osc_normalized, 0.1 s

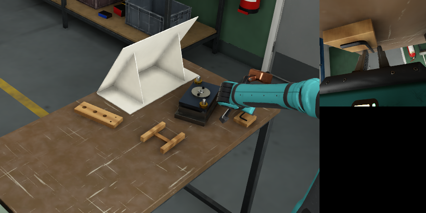R 415 -359 844, -7 -76 -65, 100 -9 0, 24. Camera -39 1036 1831, 43 -70 -58, -83 -56 6

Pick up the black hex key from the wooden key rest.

[0.000, 0.000, 0.000, 0.000, 0.000, 0.000, 0.57]
